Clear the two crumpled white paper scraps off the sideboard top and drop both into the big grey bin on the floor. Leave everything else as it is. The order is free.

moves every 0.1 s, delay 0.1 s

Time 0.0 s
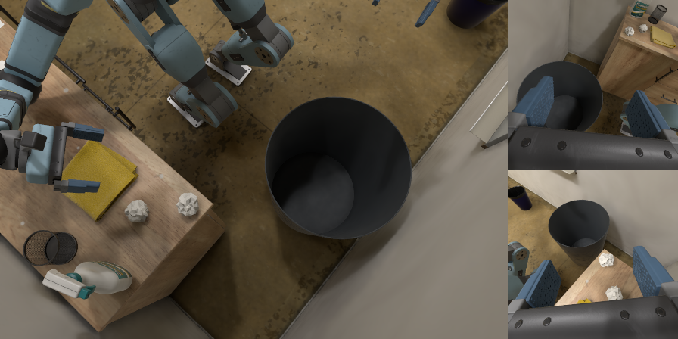C576 R425668294588548501508487401094e347716355 L575675379455544422412493547094e591708499

hold
L500499500
R500501500e500499502 L500497500e500497500
Re501497505 L500494500e500494500
Re501495507 L500491500e500491500
Re501493509 L500489500e500488500
Re502492510 L500487500e500486500
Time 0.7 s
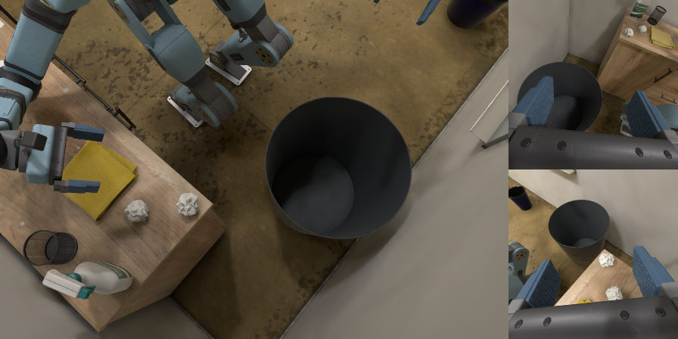C576 R426668294588548501508487401094e347714357 L575672379455544422412493547094e591706499

Re502491511 L500484500e500484500
Re503489512 L500482500e500482500
R500501500e503488514 L500481500e499481500
Re503487514 L500481500e499480501
Re503486514 L500480500e500479501
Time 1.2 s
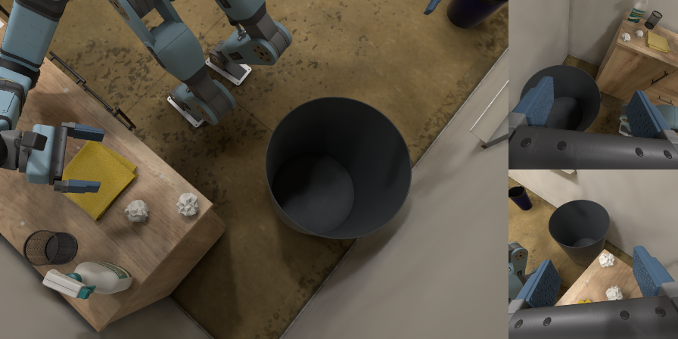C576 R426668294588548501508487401094e349709363 L575663379455544422412493547094e591696499

Re503486513 L500479500e500479500
Re503486513 L500480500e500480500
Re502486512 L500480500e500480500
Re502486511 L500481500e500481500
R500499500e502487509 L500483500e500483500
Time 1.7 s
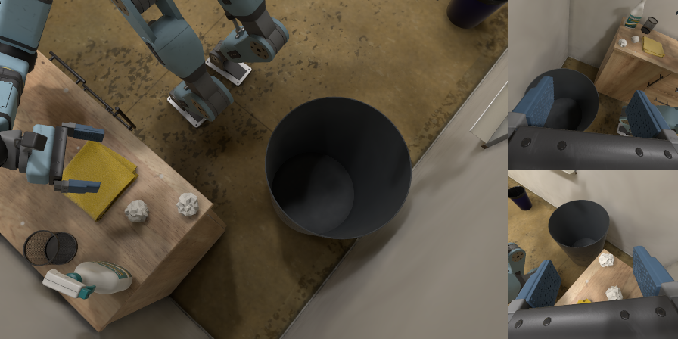C576 R426668294588548501508487401094e350701370 L575652379455544422412493547094e591685499

Re503489508 L500485500e500485500
Re502490507 L500487500e500487500
Re501491506 L500489500e500489500
L500492500e500492500
R500499500 L500495500e500495500
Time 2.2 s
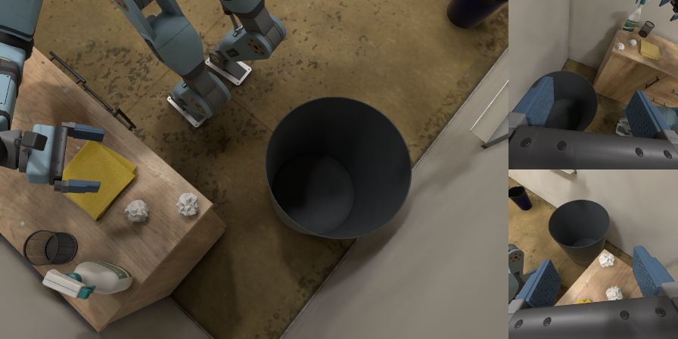C576 R426668294588548501508487401094e351695375 L575644379455544422412493547094e591677499

hold
hold
hold
hold
R499506499501504501500
R497514498502509502500
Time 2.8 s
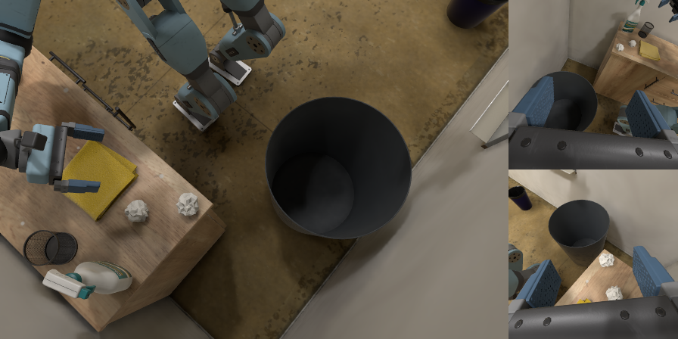C576 R426668294588548501508487401094e352694375 L575642379455544422412493547094e591675499

R496525497503515503500
R494534495505522504500
R493539494506526504500
R492542494506527505500
R492543494506527505500e521513534
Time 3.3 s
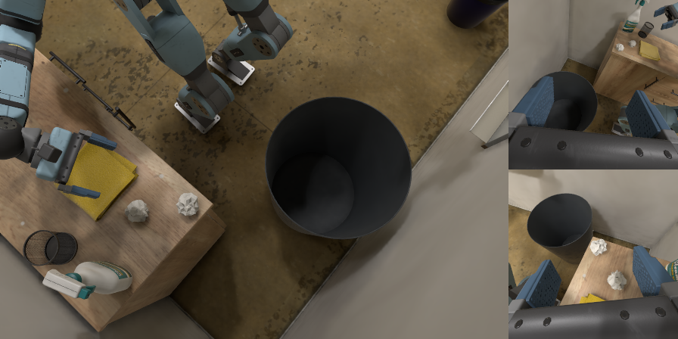C576 R423683292581554476475495403094e355698390 L575642379455544422412493547094e591675499

R491542494506527505500e527514531
R492542494506526505500
R491541495505526505500
R492536496505523505500
R494530497505519504500
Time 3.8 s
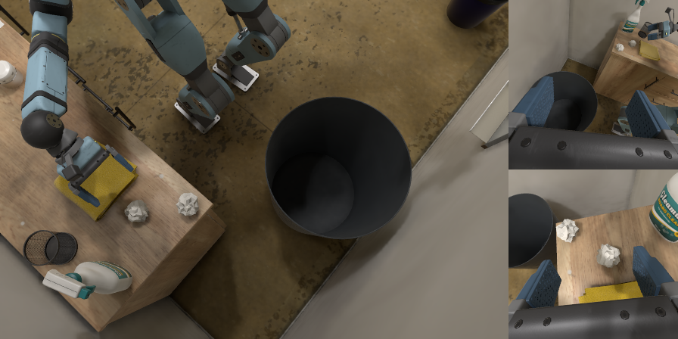C576 R418707288556564448431500427094e370705406 L575642379455544422412493547094e591675499

R496521498503513503500
R497512499502508502500e523508506
R499505500501504501500e517506503
R500501500
hold
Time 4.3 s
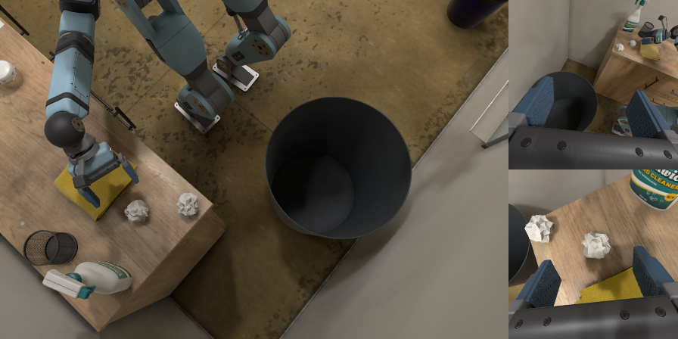C576 R416717288540570440417500444094e383710411 L575642379455544422412493547094e591675499

hold
R503508495
R507517489
R511526483
R513532480
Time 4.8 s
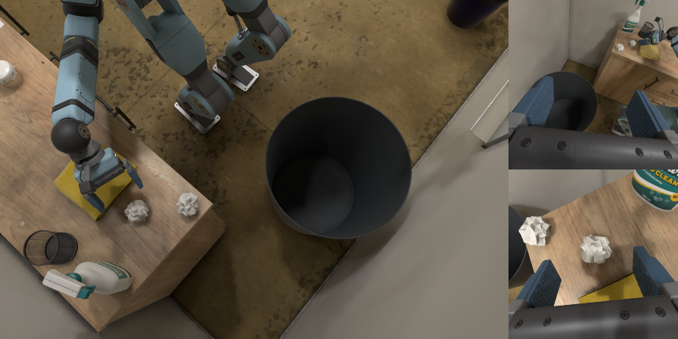C576 R418722284540570440417500444094e385711409 L575642379455544422412493547094e591675499

R513530481499501500500
R510524484e509504488
R507516490500500500500
R504509494500500500460
R501504497500500500460
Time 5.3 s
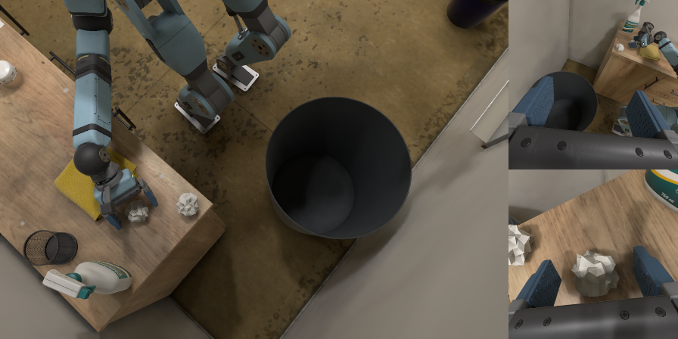C576 R424735276540569440417500445094e390713402 L575642379455544422412493547094e591676499

R500502499500500500460
R500501500500500500460
R500500500500500500470
hold
hold
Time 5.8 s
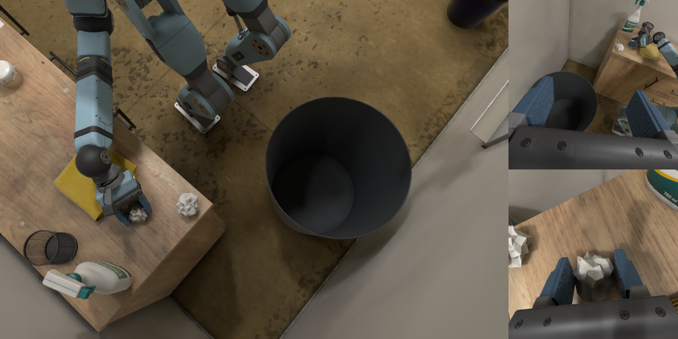C576 R424736275540569440417500445050e391713402 L575642379455544422412493547094e591675499

hold
hold
hold
hold
R500494500500500500496
R501485501
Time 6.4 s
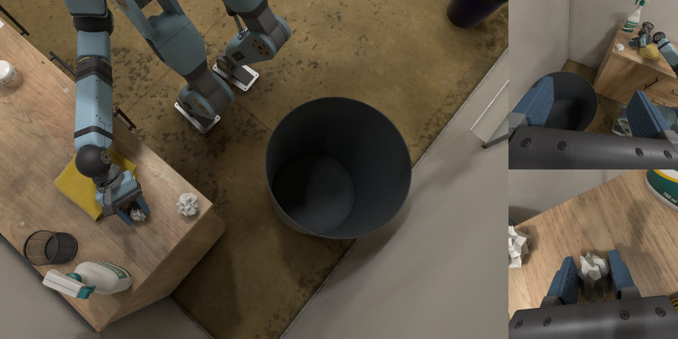C576 R424736275540569440417500445041e391713402 L575642379455544422412493547094e591675499

R505473502
R511464503e514503496
R522462507500497500500e525505496
R534466512500493500500
R543475515500492499500
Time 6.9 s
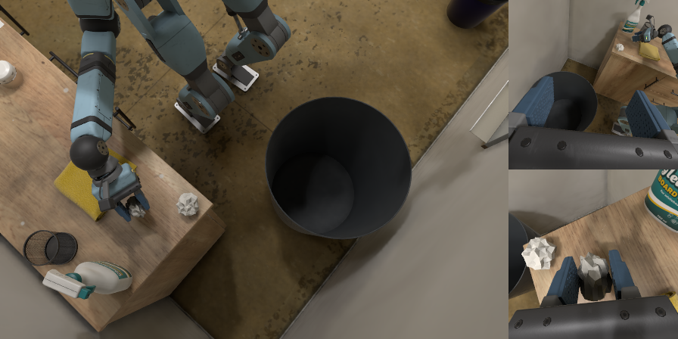C576 R429721277541569440418500443040e397715400 L575642379455544422412493547094e591675499

R547484517500492499500
R549491518500491499500e515501503
R550496519500491499500e514501503
R550501519500491499500e517501505
R550505518500491499500e509501502
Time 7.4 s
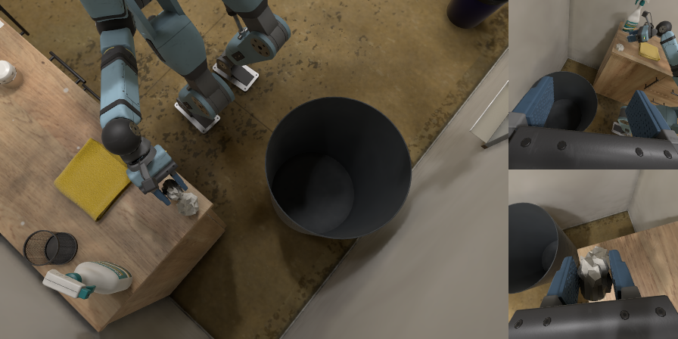C576 R455712287550569448428500431040e406716401 L575642379455544422412493547094e591675499

R548510518500491500500e505500501
R547514518500492500500e502500500
R547518518500492499500e503500500
R545521517500491499500e505501499
R543524516500491499500e503501496
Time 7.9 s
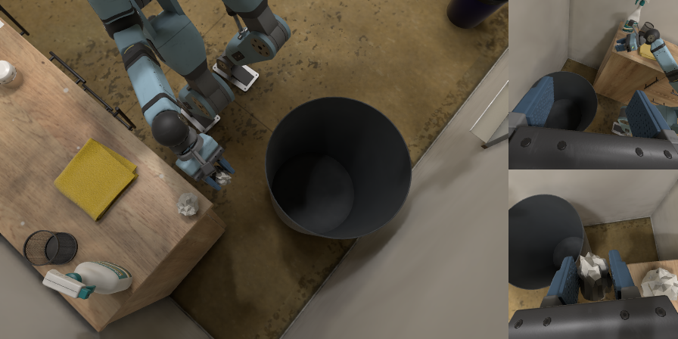C576 R482718297558568456440500420040e410716402 L575642379455544422412493547094e591675499

R542527516500492499500e505500496
R541530516500492499500e509500498
R539532516500491500500e511501497
R538533515500491500500e511501495
R537534514500492499500e511500493
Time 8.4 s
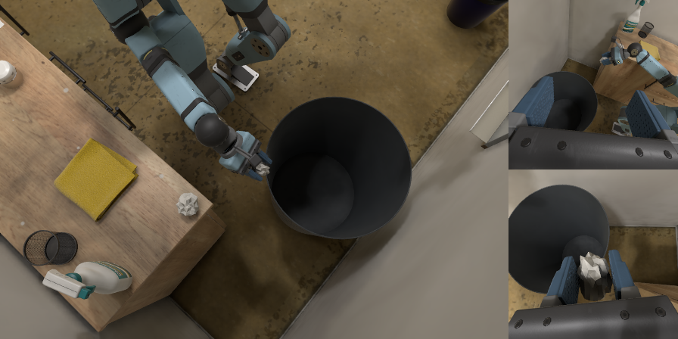C576 R505734306566568466454501411040e415716400 L575642379455544422412493547094e591675499

R536536514500492499500
R535536514499491499500
R534537514499491500500
R534538513500492500500
R534538513500492500500e516499482
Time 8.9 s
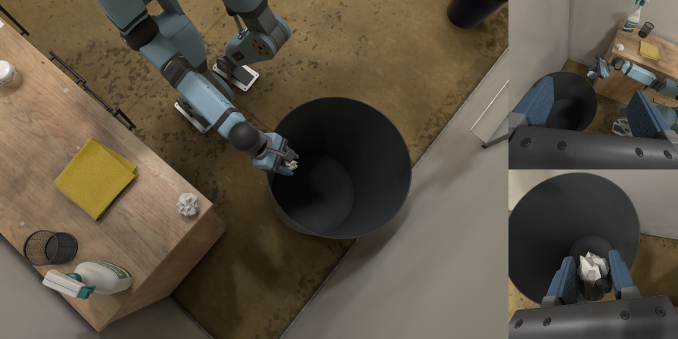C576 R526753314571567477469500405040e422716395 L575642379455544422412493547094e591675499

R533537513500492500500e517498479
R533537513500492499500
R533536513500492499500
R528532511500494500500
R522526509500496500500
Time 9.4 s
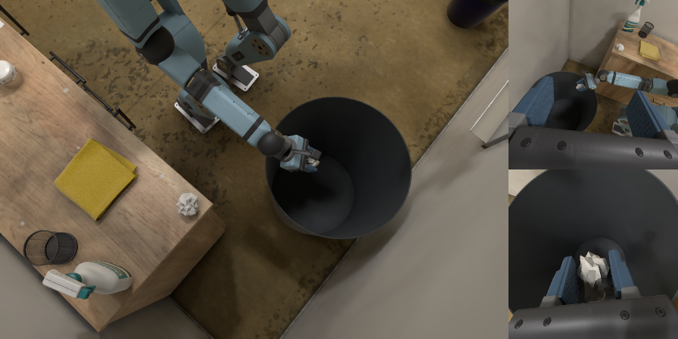C576 R545774321574566488484500401040e434715384 L575642379455544422412493547094e591675499

R515517506
R509509503500499500540
R504504501500500500540
R501503500500500500540
R500501500500500500540
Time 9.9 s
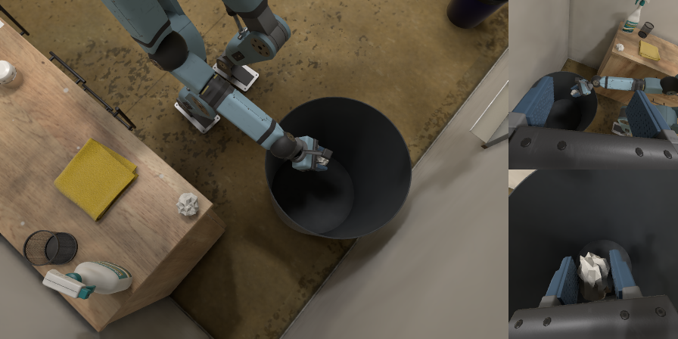C576 R553783324575566491488500401053e442712379 L575642379455544422412493547094e591675499

R500500500500500500520
hold
hold
hold
hold
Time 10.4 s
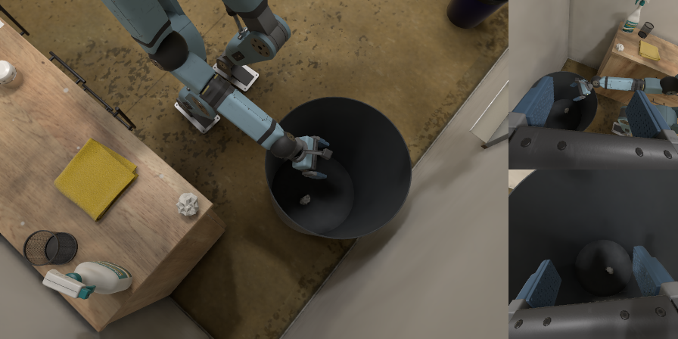C576 R553783324575566491488500401094e442712379 L575642379455544422412493547094e591675499

hold
hold
R499499499
R495494498
R488488497
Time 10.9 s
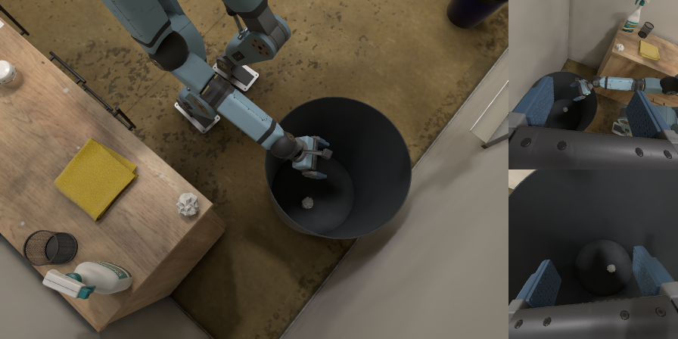C576 R553783324575566491488500401094e442712379 L575642379455544422412493547094e591675499

R479477494500503501500
R472467490500506501500e472507518
R467462489501507500500
R465461488501507500500
R464461488500508501500
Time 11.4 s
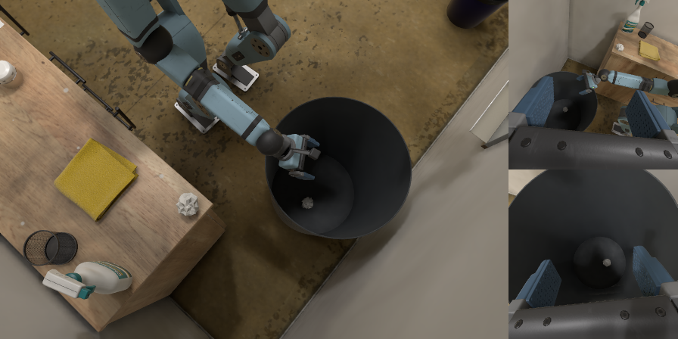C576 R540768320573566486481500402094e429715387 L575642379455544422412493547094e591675499

R464461488500508501500
R464461488500507500500
R463462487500507500500e481501511
R462463487500508501500e481500509
R462464486500508501500
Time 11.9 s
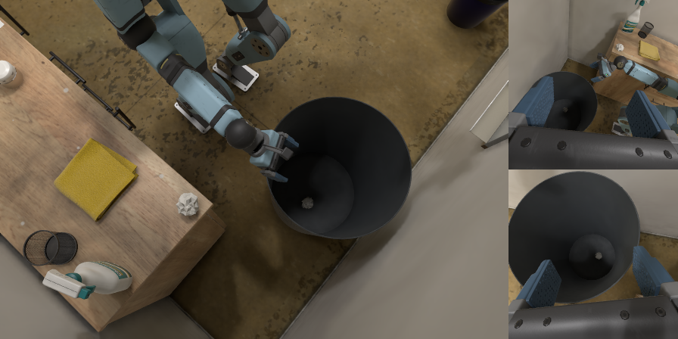C576 R520747313570567476467500405094e418716397 L575642379455544422412493547094e591676499

R460465486501508501500
R458467486501508501500
R457469485500507500500e481499502
R456471485500507500500e489499506
R455473485500508501500e500499511
